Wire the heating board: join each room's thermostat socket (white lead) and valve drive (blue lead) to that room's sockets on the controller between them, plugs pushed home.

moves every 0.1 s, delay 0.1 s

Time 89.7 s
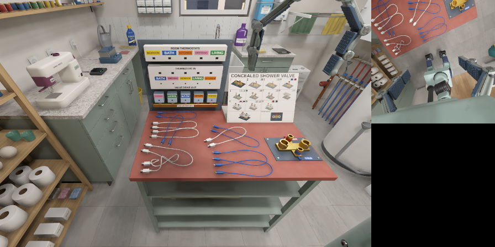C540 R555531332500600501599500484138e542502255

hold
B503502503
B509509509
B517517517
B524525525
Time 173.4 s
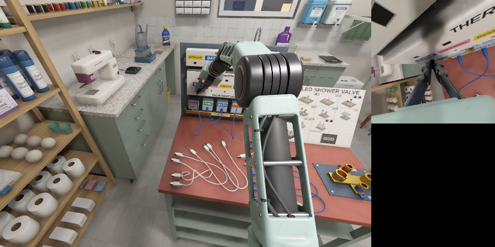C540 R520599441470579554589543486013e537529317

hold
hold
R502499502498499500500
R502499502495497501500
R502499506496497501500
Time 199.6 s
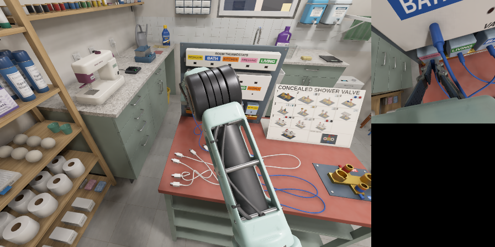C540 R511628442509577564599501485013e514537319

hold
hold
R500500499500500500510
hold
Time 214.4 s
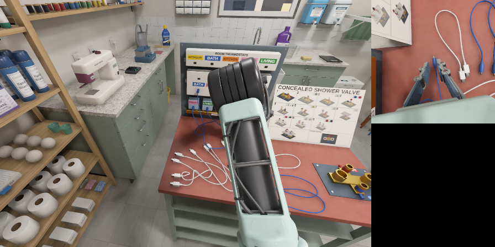C540 R589645390542591499497500400021e526539324

R504518499
R503514499
R502513499
R501508500
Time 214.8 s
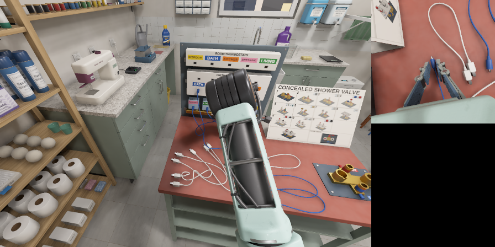C540 R591653389542591496491499400020e526543326

hold
hold
R500504500500500500490
R500504500500500500490
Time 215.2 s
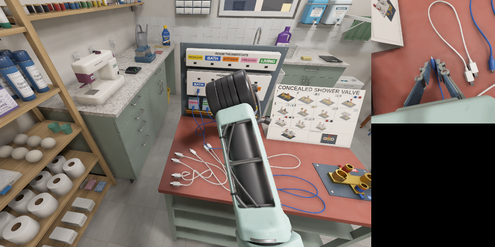C540 R591653390542591497492500400019e526543327

R500504500500500501491
R500503500500500501493
R500503500499500500493
R500503500499500500493
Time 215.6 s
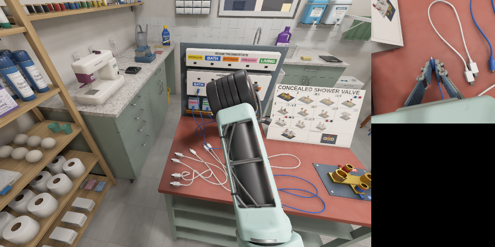C540 R591653390542591496491500400013e526543327

hold
hold
R496485500
R492466501
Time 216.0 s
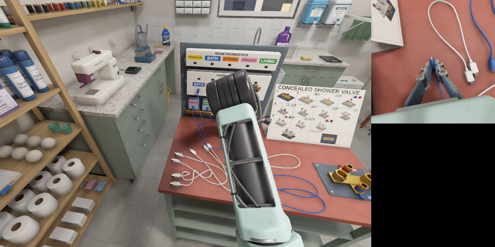C540 R590649389541591496492500400013e526541325

R488450501
R487445502499499500500
R482445506498492501500
R477448509497484503500
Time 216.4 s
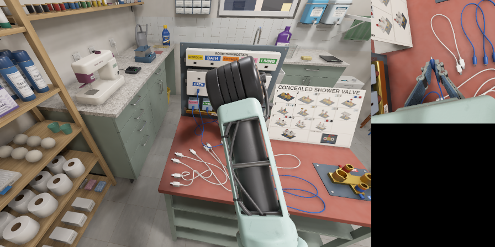C540 R584628391541591498497499400013e525531317

R474451512497476505500
R473455514497471505500
R472459516498468505500
R469464518499467504500
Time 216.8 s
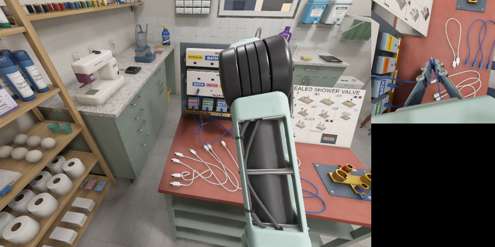C540 R570606398532594512544497410013e528521307

R466471523500466503500
R464478528502466502500
R462485533503466501500
R461489535504467500500
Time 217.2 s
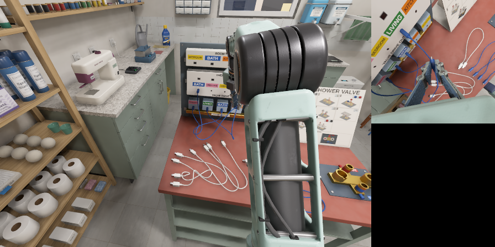C540 R556597409521594526579499438013e531519304

R459493537505469499500
R459496539506472499500
R463498536506478498500
R470501533505484498500
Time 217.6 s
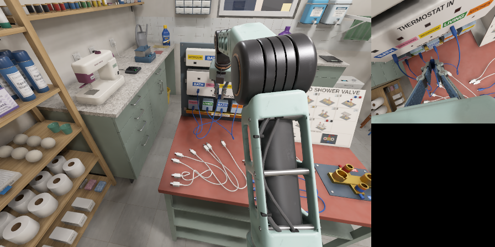C540 R539595425510591539597500475013e531523309

R482509526503491499500
R494515520502496500500
R500511511
hold
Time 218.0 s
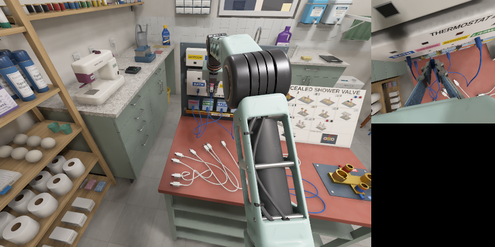C540 R534599433507590543599500484013e530529316

hold
R500500500
hold
hold
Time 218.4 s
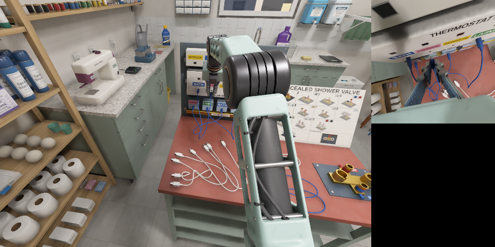C540 R534599434507590543599500484013e530529316

hold
R501500506499500501500
R502500512
R503501513
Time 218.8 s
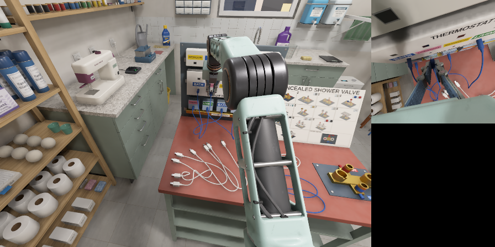C540 R535599436506591542599501484013e531532319

R502500510500499500500
R500499506
hold
hold
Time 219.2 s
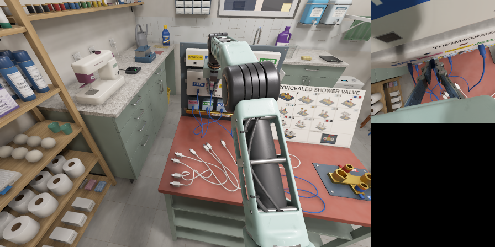C540 R535599439506591541599500485013e532535322

hold
R501501507
R501501512
R501501512
R501501510
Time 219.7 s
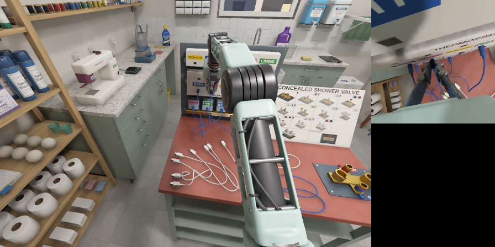C540 R536599441506591541599500484013e532539325

R501501509
hold
hold
hold
R500501504
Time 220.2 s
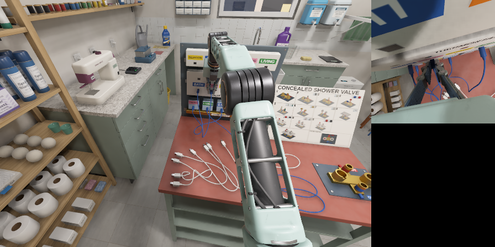C539 R536599441506591540599500485013e532539326

R499501500
hold
R500501500
R500500500
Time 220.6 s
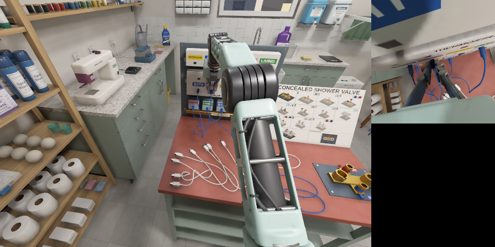C540 R536599440506591542599500485013e532536323

hold
R500500500500500500510
hold
hold
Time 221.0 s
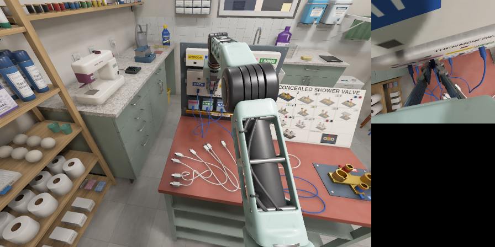C540 R536599440506591542599501485023e532536322

hold
R500498499
R500487493
R501479483498499500500
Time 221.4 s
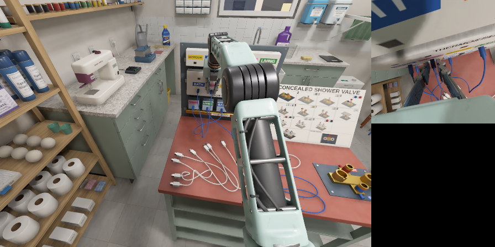C540 R536597438506591542599501485023e532534321

R508488467495495499500
R516506455492491498500
R520516449490488499500
R520518447488485500500
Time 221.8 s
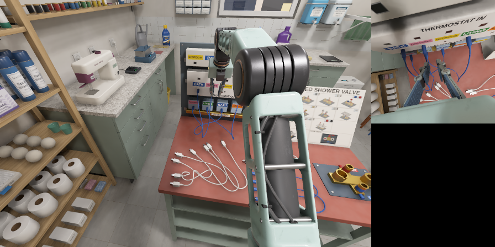C540 R542598418502595531600497500023e536523310

R520519448488483501500
R520520450488481503500
R520519450489479505500
R520519452491478507500
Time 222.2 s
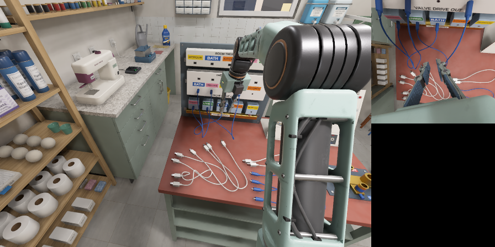C540 R550605398493598517597502526023e544516301

R521519453493478508500
R521519454496478509500
R521519455498477511500
R521518455500477512500
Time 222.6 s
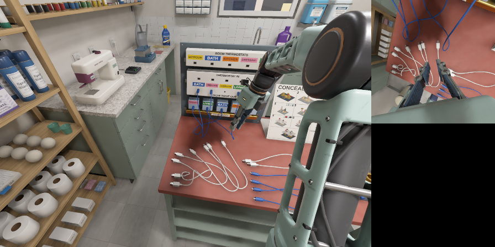C540 R560615375473596505578518559023e554514295

R520519456503478512500
R519519456506479512500
R518519456508480512500
R518520455509480512500
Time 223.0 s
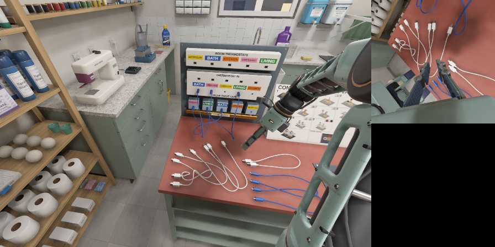C540 R568622358457590504556523580023e564513288

R517521456511482511500e521503491
R516522456512483510500
R516522455513484509500
R516521456512487508500
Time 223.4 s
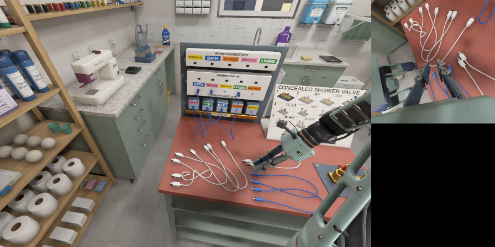C540 R575632338442582507530514594023e575515284

R514519460510489506500
R511518466509491504500
R507518476506494503500
R503516484504496502500
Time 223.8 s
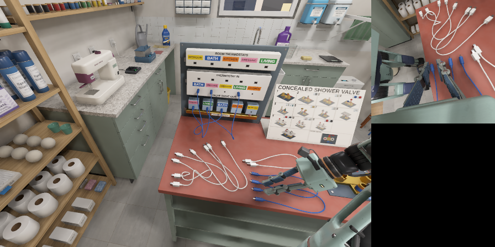C540 R580640324435575510517502599023e584519280

R501510493
hold
hold
R500500500
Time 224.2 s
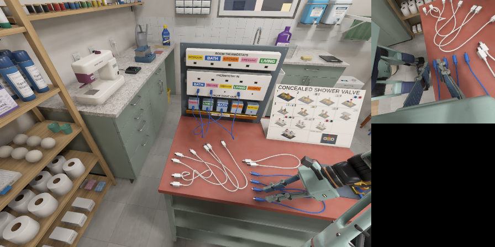C540 R580643322434575510515501599023e586520280

R499502500500500499497
R497513501500500498500
R494523502500501496500
R494524502
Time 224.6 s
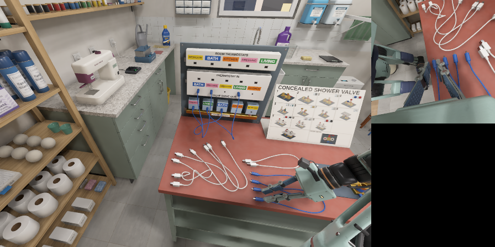C540 R579648322437577510516500599020e587521281

R495519501
R497511500
hold
hold
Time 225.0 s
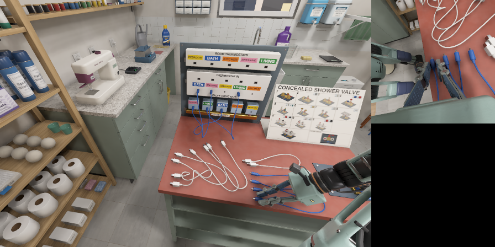C540 R578653322438577510516500599020e590523283

R499502500500500500490
R499502500500500500490
R499502500500500500490
R500501501500500500493
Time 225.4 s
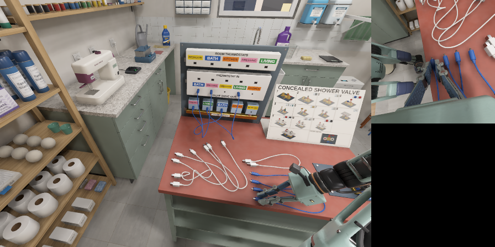C540 R577653322437577511516500599013e589523283

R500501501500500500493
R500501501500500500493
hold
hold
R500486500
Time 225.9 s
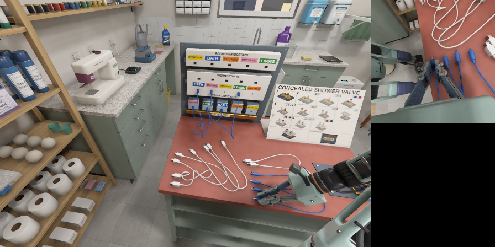C540 R577653322437577510516500599013e590523283

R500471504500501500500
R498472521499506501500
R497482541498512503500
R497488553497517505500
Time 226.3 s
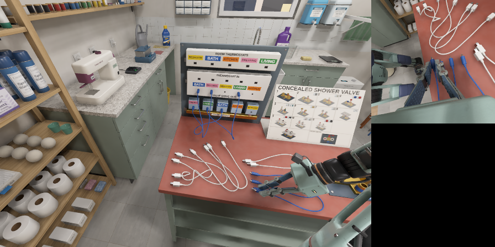C540 R577643331438577515525502597014e584519282

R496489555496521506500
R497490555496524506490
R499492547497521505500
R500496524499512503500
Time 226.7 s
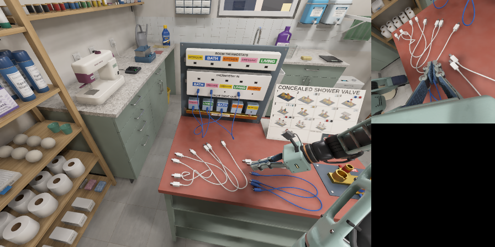C540 R575638354438573529553511584000e584521287

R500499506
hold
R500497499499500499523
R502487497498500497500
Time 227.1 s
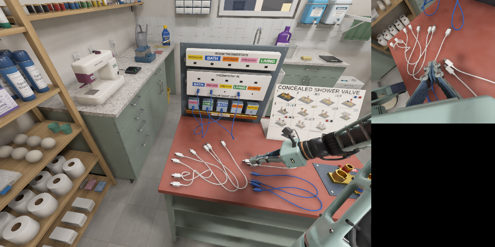C540 R575638355439573531556512582000e583521287

R505480492497499493500
R512487479494499487500
R519499469491499482500
R522505466490499480500
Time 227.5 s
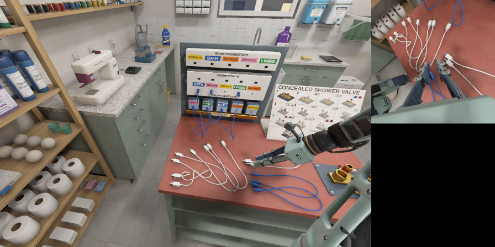C540 R582633345456587522557508582023e572513281

R523506466489499478500
R522506466488500478500
R521507467489500479500
R520510471491499481500
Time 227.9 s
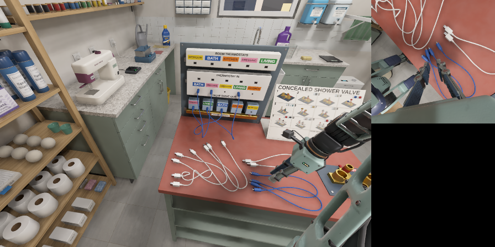C540 R590635332482598509558503581023e561507276

R517513477492499485500
R510519487494499489500
R503521496496499493500
R500513499
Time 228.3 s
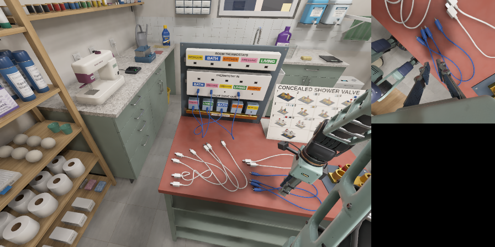C540 R594643326499600501557500582023e559508278

hold
hold
R500500501
R500504501500500499493
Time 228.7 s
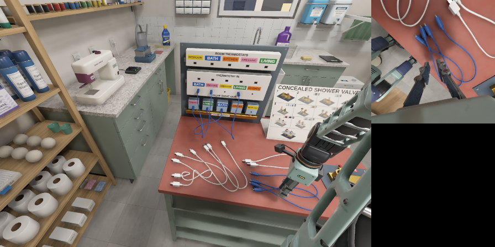C540 R595644326500600500557500582023e559508279

R501516501
R501526500499501500500
R500525500499501500500
R500517500
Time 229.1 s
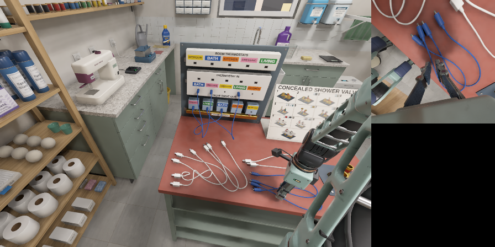C540 R595653326500600499558500581016e563511285

R500508500
hold
R500503500
hold
R500503500500500500492
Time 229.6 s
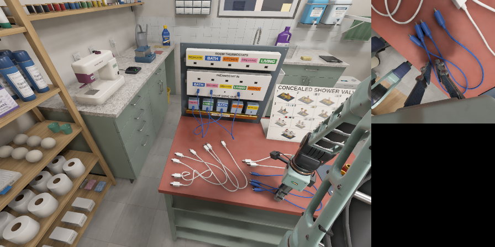C540 R595653326501600500558500581016e564512286

R500503500500500500492
R500503500500500500492
R500503499499500500491
hold
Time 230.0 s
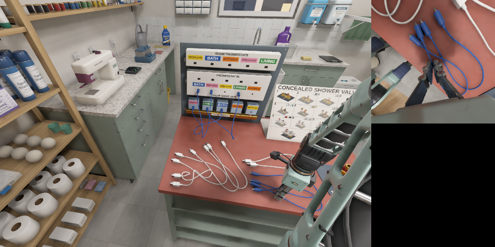C540 R595654326500600500558499581004e564512286

hold
hold
hold
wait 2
R500492500500502500500
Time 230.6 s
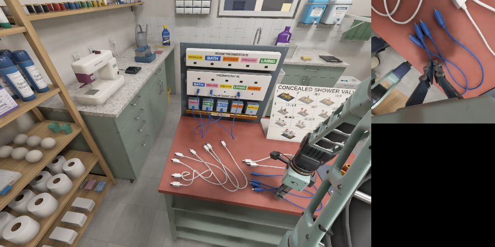C540 R595654326501600500558500581002e564512286

R500482501500504499500
R500476503500504499500
R500477506500504500500
R501483517500505501500
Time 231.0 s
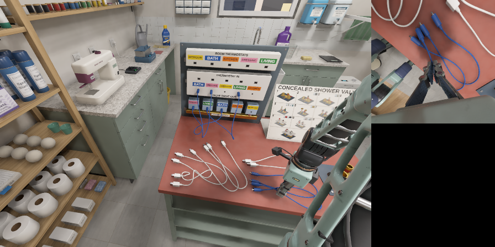C540 R595646327502600500562499578002e559509281

R502490527500506500500
R503496534500507500500
R504497538500507500500
R505498540500507500500
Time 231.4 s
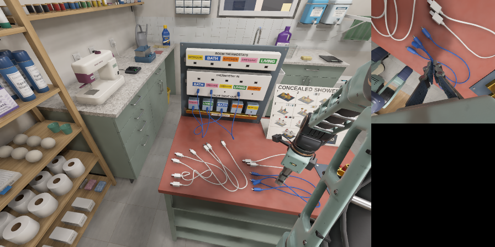C540 R596642342501600499570500571002e560512288

R504498541501507500500
R503499539501507499500
R503500538501507499500
R501504538501506500500
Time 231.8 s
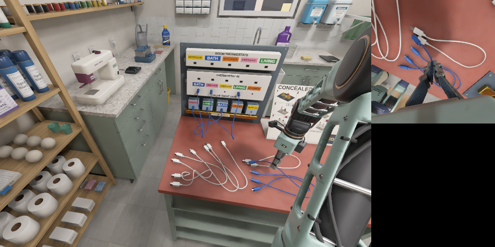C540 R597641357501600499577499564002e562518299

R500508537501506500500
R498510535501506500500
R498510534501506499500
R498511529501506499500
